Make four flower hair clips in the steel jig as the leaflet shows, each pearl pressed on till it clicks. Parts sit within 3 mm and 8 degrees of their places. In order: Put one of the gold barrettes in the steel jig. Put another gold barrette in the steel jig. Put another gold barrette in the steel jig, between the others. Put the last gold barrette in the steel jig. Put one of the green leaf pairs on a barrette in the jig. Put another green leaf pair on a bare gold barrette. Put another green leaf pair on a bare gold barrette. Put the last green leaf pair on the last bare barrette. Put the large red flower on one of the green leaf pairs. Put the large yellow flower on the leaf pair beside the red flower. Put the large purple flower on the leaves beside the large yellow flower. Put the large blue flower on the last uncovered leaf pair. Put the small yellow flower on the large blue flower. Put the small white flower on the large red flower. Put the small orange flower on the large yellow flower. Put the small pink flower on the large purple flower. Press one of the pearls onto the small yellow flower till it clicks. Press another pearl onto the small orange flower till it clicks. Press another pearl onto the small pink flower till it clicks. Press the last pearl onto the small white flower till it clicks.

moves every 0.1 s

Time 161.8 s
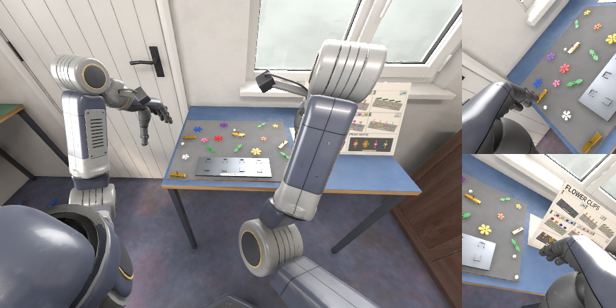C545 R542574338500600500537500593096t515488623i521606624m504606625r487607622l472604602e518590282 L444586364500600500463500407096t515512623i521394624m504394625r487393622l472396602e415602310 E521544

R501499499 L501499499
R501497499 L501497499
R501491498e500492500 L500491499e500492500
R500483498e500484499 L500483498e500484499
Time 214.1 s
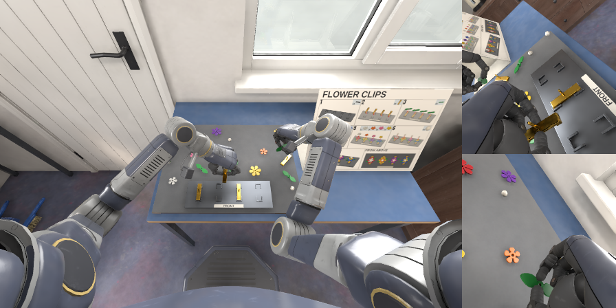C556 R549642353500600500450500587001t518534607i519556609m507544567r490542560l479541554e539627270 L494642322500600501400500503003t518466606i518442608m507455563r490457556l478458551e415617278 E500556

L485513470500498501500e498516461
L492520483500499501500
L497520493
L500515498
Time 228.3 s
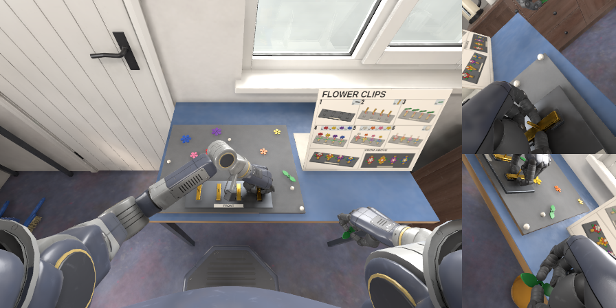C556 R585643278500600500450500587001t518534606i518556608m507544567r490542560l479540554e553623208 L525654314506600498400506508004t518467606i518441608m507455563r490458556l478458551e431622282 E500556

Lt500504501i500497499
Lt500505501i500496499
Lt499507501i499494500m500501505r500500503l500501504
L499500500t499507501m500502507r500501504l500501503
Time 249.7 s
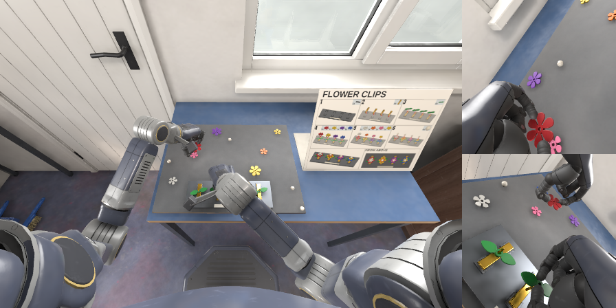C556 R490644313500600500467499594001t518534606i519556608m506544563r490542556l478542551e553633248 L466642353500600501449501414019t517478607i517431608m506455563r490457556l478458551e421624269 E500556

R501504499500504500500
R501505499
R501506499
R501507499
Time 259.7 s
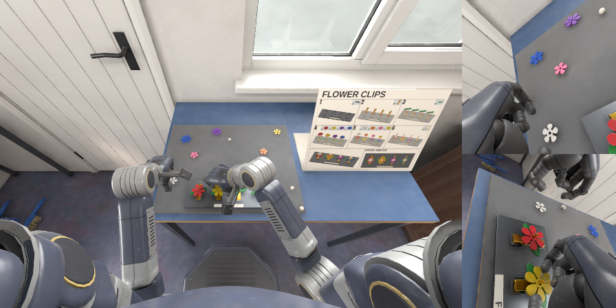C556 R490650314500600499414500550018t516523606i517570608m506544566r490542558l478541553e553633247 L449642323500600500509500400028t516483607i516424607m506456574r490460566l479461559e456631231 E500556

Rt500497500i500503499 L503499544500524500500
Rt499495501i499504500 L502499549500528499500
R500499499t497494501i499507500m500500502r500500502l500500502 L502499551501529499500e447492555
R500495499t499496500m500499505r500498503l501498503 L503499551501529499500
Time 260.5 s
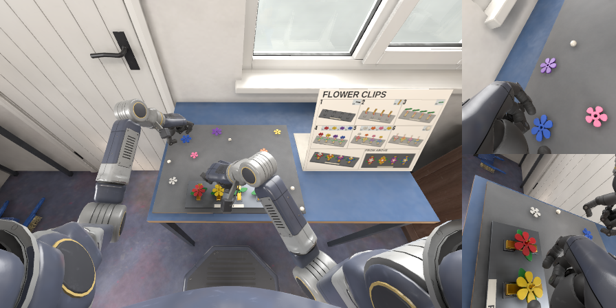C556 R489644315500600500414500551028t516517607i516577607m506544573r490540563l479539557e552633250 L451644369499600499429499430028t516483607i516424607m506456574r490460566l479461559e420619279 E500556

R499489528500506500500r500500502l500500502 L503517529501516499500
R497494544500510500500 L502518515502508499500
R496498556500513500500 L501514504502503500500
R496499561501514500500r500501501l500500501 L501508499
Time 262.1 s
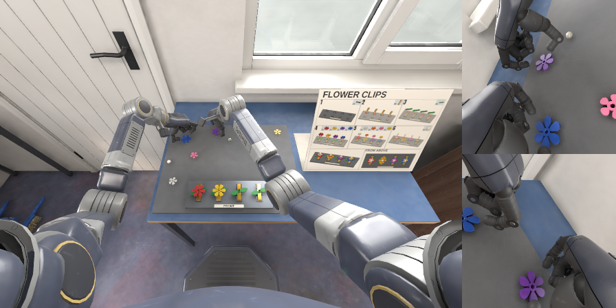C556 R485651384500600500452501588028t516517607i516577607m506544574r490540566l479539560e536611295 L452651374500600500421500438028t516483607i516424607m506456574r490460566l479461559e420615286 E500556

hold
hold
R501499499
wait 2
R502503499 L500504499
R502507499 L500508499
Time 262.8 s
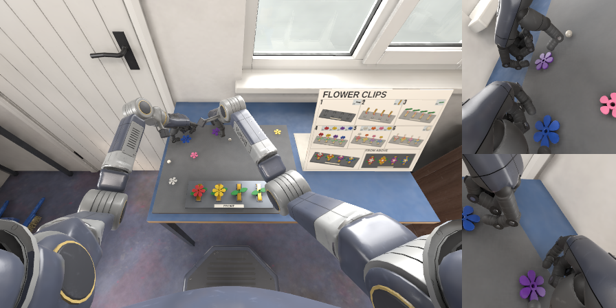C556 R485652384501600500452500588028t516517607i516577607m506544574r490540566l479539560e536611295 L452652374500600500421500438028t516483607i516424607m506456574r490460566l479461559e420615286 E500556

R502509500 L501509498
R501508500t501504500i500496500 L501508499t501495499i500504500
R501505499t501505500i500495500 L501505499500500500500t501494499i500505500
R500502499 L501502499
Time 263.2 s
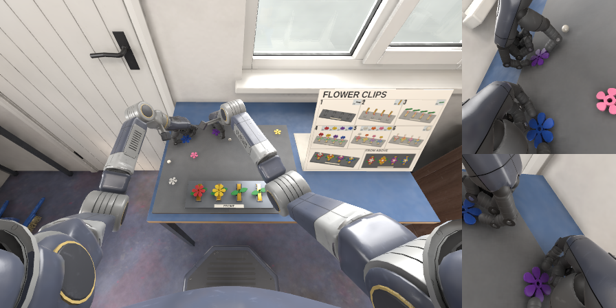C556 R485656385500600500452500588023t516520607i516574607m506544574r490540566l479539560e536611294 L452656374500600500421500438022t517479606i517427607m506456574r490460566l479461559e421616285 E500556

Rt501503500i501495500 Li500505500
Rt500502500i500495500 Li500505500
Lt499503500i500500501
Rt499498500i500499500 Lt499501500i500501500m500500499
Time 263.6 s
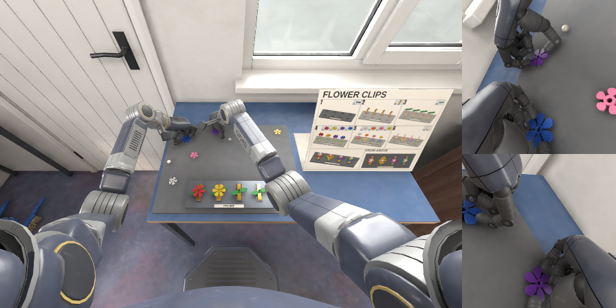C556 R485656385500600500452500588020t517522607i517570608m506544574r490540566l479539560e536611294 L452656374500600500421500438021t516479606i517430608m506456574r490460566l479461559e421616285 E500556

Rt500501499i500498499m500500498r500500499l500500499 Lt500497499i501503498m500500497r500500497l500500498
Rt500503498i500497498m500500497r500500497l501500497 Lt501495499i501505498
Rt500503499m500500497 Lm500500497r500500497l501500497
Rt500504499i501494499m500500497r500500497 Lt500496499i500505499m500500497r500500497l501499497
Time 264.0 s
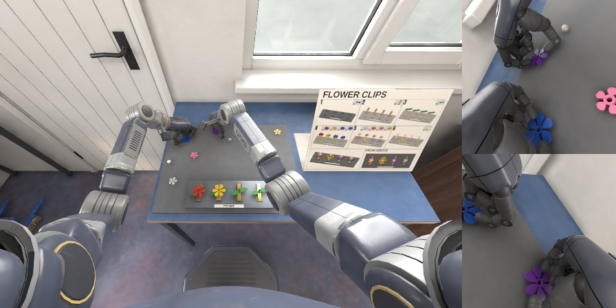C556 R485656385501600500452500588019t517522606i517570607m506544571r490540563l479539557e536611294 L452656374500600500421500438019t517478606i517431607m506456571r490460563l479461557e421616285 E500556

Rm500500497r500500497l501500497 Lt500497499m500500497
Rm500500497 Li501504499m500500497r500500497l500500498
R501498498m500500497r500500497 L501498499m500500497r500499497l500499498
R501493498m500500497r500500497l500500498 L501492499
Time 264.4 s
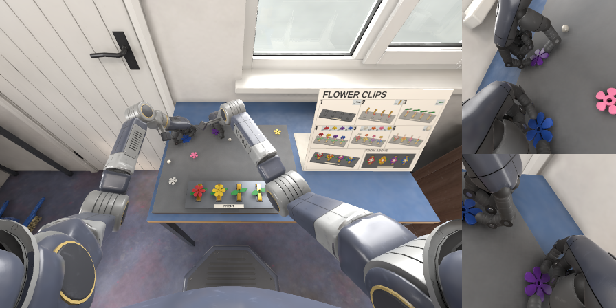C556 R485656384501600500452501588019t517522607i517569608m506544567r491540560l480539554e536611294 L452656374500600500421500438018t517477606i517431608m507456567r490459559l479460554e421616285 E500556

R501486498 L500485499
R504477491501498501500t500504498m500500497r499501498l500501498 L500477499
R507472480500496501500 L501472499
R512476464500493500500 L501475499
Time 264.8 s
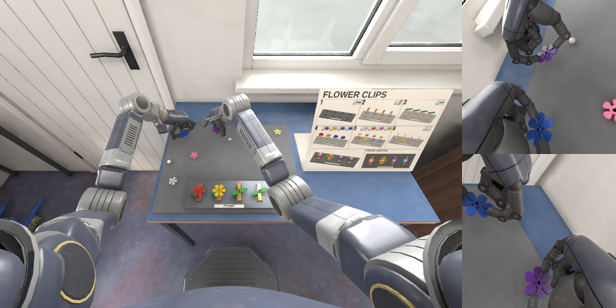C556 R487647380500600500449499586019t517522607i517569608m506544564r490541558l479540552e538614292 L452647374500600500421500438018t517477606i518431608m507456566r490459558l479459553e420614286 E500556

R516483451500489500500m500501498r500501499l500501499 L501482499
R518492444499488500500 L501490499
R519497442499488500500
R519500441499487499500r500501499l500501499
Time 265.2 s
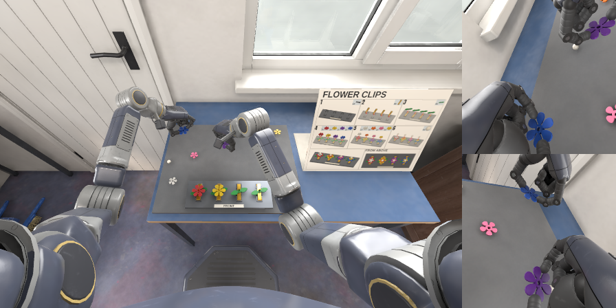C556 R495642354499600501434499575019t517523607i517569608m506545563r490541557l479541552e546625277 L452642374500600500421500438018t517477606i518431608m507456566r490459558l479459553e419613288 E500556

R518501441499487499500
R519501441499487500500
R519502442499487500500
R518503443499487500500
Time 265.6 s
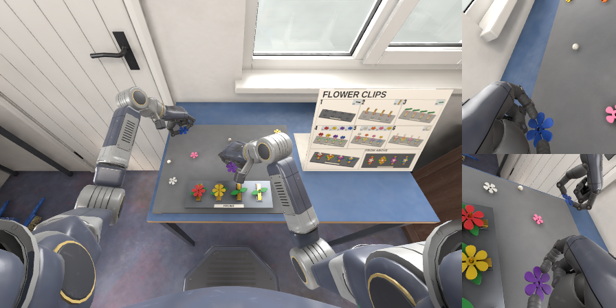C556 R503643329500600501421499561019t517523607i517569608m506545563r490542556l478542551e551632258 L452642374500600500421500438018t517477606i518431608m507456566r490459558l479459553e419613288 E500556

R517504446499488500500
R513504459499491499500
R508503474499494499500
R504502487
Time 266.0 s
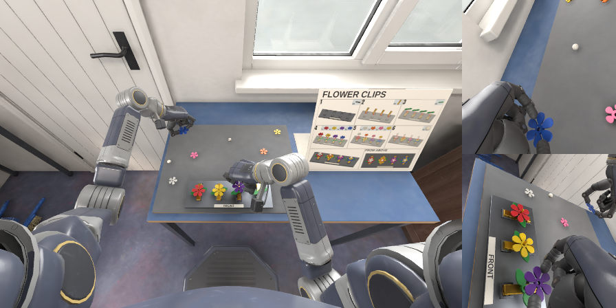C556 R507644314500600501414499551019t517523607i517569608m506545563r490542556l478542551e554633242 L452642375500600500421500438018t517477606i518431608m507456566r490459558l479459553e419613288 E500556

R501501496499499500500
hold
hold
R501502498500498500500
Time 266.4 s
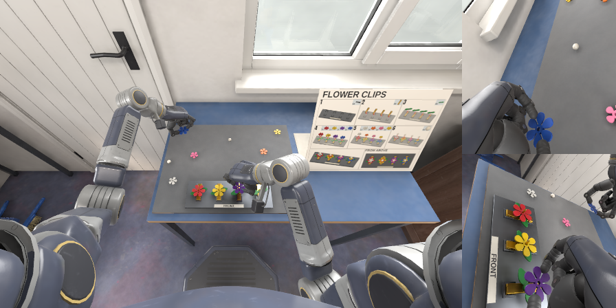C556 R507644313500600500414500550019t517523607i517569608m506545562r490542556l478542551e554633241 L452642375500600500421500438018t517477606i518431608m507456566r490459558l479459553e419613288 E500556

R501504498500496500500
R501505499
R501505500
R501506499
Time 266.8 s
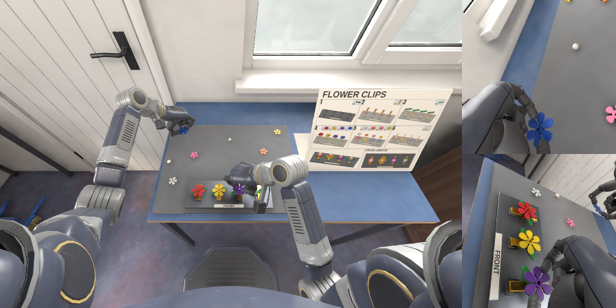C556 R508647313500600500412500548019t517523607i517569608m506545563r490542556l478542551e554633240 L452642374500600500421500438018t517477606i518431608m507456566r490459558l479459553e419613288 E500556

R501507499
R500507499
R500506499
R500504499
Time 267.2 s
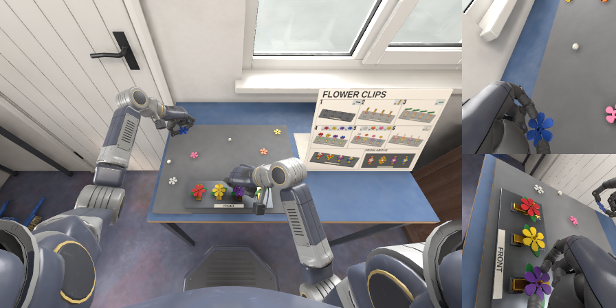C556 R507650313500600500412500548019t517523607i517569608m506545563r490542556l478542551e554632238 L452642374500600500421500438018t517477606i518431608m507456566r490459558l479459553e419613288 E500556

Rt499503499i501494498r499501500
hold
R501500499
hold
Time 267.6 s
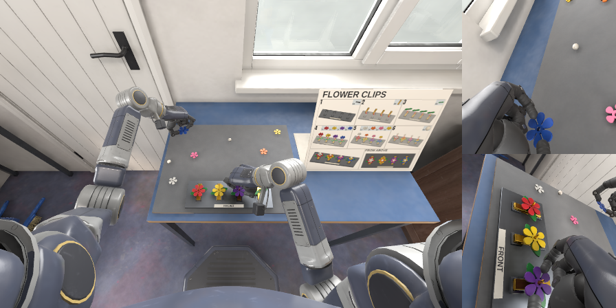C556 R508650313500600500412500548019t517523607i517569608m506545563r490543556l478542551e554632238 L452642375500600500421500438018t517477606i518431608m507456566r490459558l479459553e419613288 E500556

Lt498498499r500499500
hold
hold
Rt499502499i500497499
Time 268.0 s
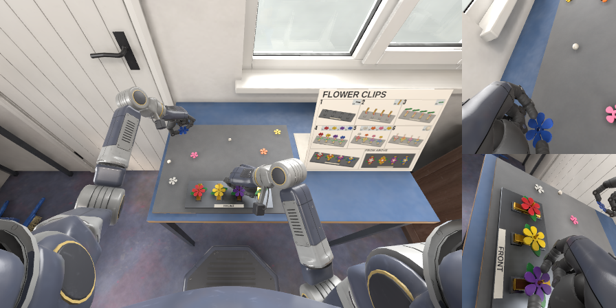C556 R508650313500600500412500548019t517523607i517569608m506545562r489543556l478542551e554632238 L452642375500600500421500438018t516477607i518431608m507456566r490458559l479459553e419613288 E500556

Rt500500501i500499500
Rt500498500i500502500
Rt500497500i500503500
Rt499496500i499504500
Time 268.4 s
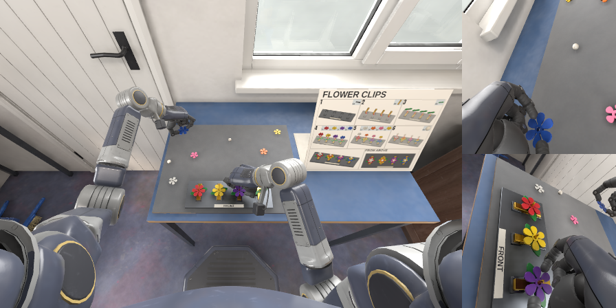C556 R508650313500600500412500548022t517520607i517571608m506545563r489543556l478542551e554632238 L452642375500600500421500438018t516477607i518431608m507456566r490458559l479459553e419613288 E500556

Rt499495500i499507500m500499503r500499502l500499501
Rm500499507r500498504l501497503
Rt500498499i500503499m500498507r500499503l500499504
Rt500500499m500499507r500499506l500499503
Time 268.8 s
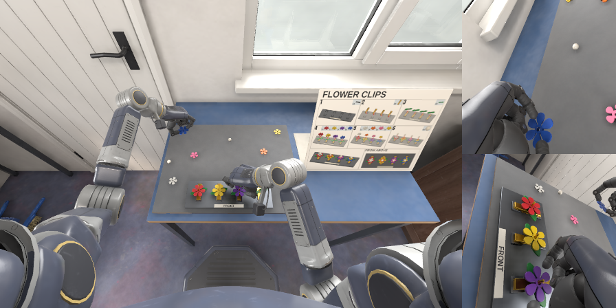C556 R508650313500600500412500548029t516516607i516577608m506543568r490541559l478540553e554632238 L452642374500600500421500438018t516477607i518431608m507456566r490458559l479459553e419613288 E500556

Rm500500505l500501504
Rm500501504r500499505l501499505
hold
Rr500500502
Lt501498499i500504499
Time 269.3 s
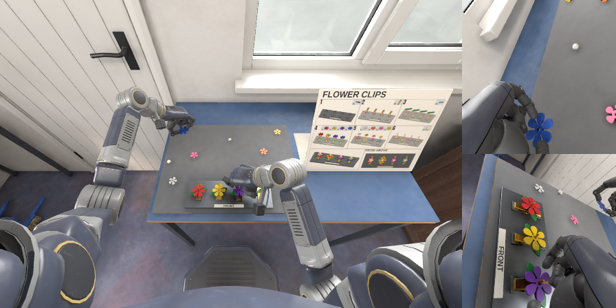C556 R508650313500600500412500548028t516517607i516577607m506544574r490540565l479539559e554632238 L452642374500600500421500438018t516477607i518431608m507456566r490458559l479459553e419613288 E500556

R500498499 L505499496
R500494499 L512499489500501500500
R500489499 L524499479500502500500e503509489
R501485500 L537499469500502500500
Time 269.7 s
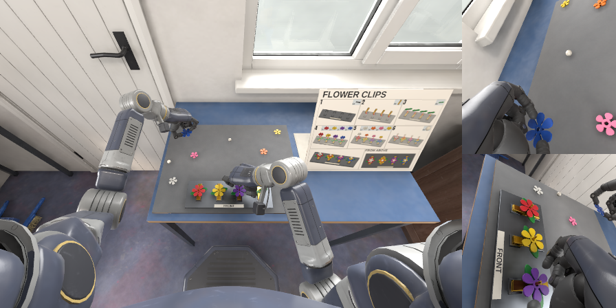C556 R507648313500600500412500548028t516517607i516577607m506544574r490540566l479539559e554632239 L457642370500600500420500439018t516477607i517431608m507456566r490458559l479459553e420615285 E500556

R505485506500503500500t500501500i500499500 L546500461500502500500
R512489517500508500500t500504500i500497500m500500499r500500499l500500499 L550500458500503500500
R520493530500513500500t501502500i500499500m500500501r501500500l501500500 L550499458499503500500
R527497542500519500500t500503500i500497500m500500499r500500499l500500499 L550499458499503500500
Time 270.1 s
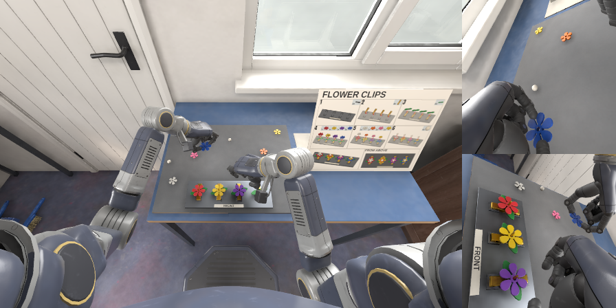C556 R511643319500600500416500555025t516519607i516575607m506544574r490540565l478539559e553633246 L476642354500600500418500442018t516477607i517431608m507456566r490458559l479459553e426623276 E500556

R532499550500523500500t501501500m500500501r500500501l500500501 L550500458500503500500
R533499552500524500500m500500499r499500500 L550500458500503500500
R533499552501524500500m500500501r500500501 L549500458500503500500
R533499552501524500500t500501500i500498500m500500499r500500499l501500500 L549500458500503499500e511504496
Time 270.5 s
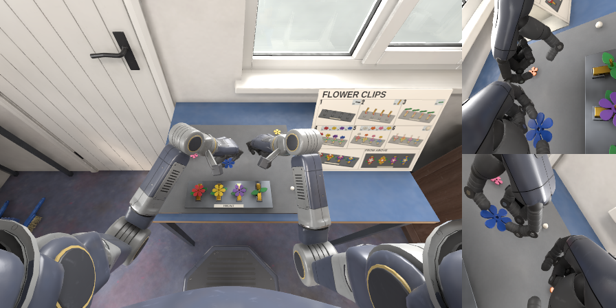C556 R525643341500600499440501580023t517520607i517573607m506544574r490540566l478539560e552631259 L498642336500600500416500446018t516477607i517431608m507456566r490458559l479459553e434627270 E500556

R533499552501525500500i500500501m500500501r501500500 L549501459499503499500e510502500
R533499552501525500500 L547502460499503500500
R532500552501524499500i500501500r500500501 L540503466500503500500
R533502551501524499500 L528503476
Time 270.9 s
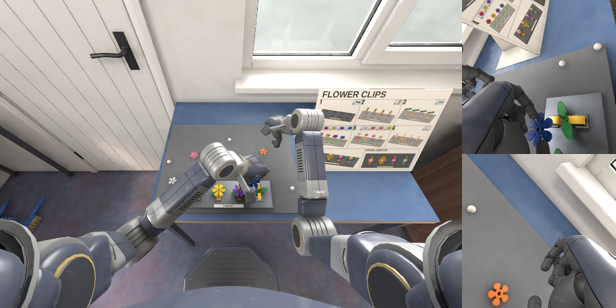C556 R542643367499600499478501598021t517521607i517573608m506544575r491540566l479539559e553627274 L520643316500600500413499450018t516477607i517431608m507456566r490458559l479459553e439628270 E500556

R528507545501521500500t500499500 L515502486500501499500
R521515535501516499500 L505501494
R513518521501511499500 L500500498
R505517508
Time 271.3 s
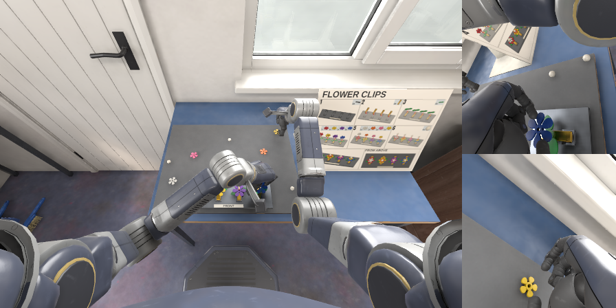C556 R552648383499600499504501600022t516521607i517573607m506544575r490540566l479539559e553622283 L524644313500600500413500451018t516477607i517431608m507456566r490458559l479459553e440628270 E500556

R500511501
R499505499
hold
hold
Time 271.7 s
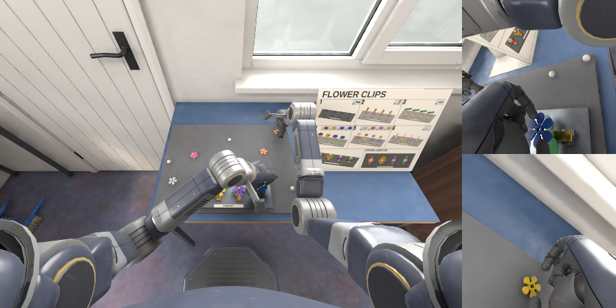C556 R552652384500600500504500600022t516521607i517573607m506544575r490540566l479539559e553622283 L524644313500600500413500451018t516477607i517431608m507456566r490458559l479459553e440628270 E500556

hold
hold
hold
R499499499
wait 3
R499503499 L499502499
R499507499 L499505499500501500500
